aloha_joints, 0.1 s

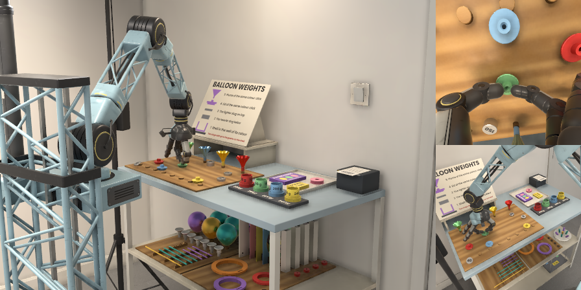R joints -9 42 9 93 -8 46 -38, 757 194 30, 0 0 -100, 50 87 0, 11, tips 0 -20 158, 30 122 160, 0 14 160, -30 125 157. Torso joints 451. Camera -1037 -1296 584, 79 57 -20, 58 -81 -1
[-0.162, 0.727, 0.156, 1.621, -0.143, 0.801, -0.671, 0.07, 0.000, -0.020, 0.158, 0.030, 0.122, 0.160, 0.000, 0.014, 0.160, -0.030, 0.125, 0.157, 0.451]

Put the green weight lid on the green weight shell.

[-0.162, 0.724, 0.157, 1.621, -0.142, 0.805, -0.672, 0.00, 0.000, -0.017, 0.157, 0.030, 0.120, 0.161, 0.000, 0.011, 0.157, -0.030, 0.120, 0.162, 0.451]
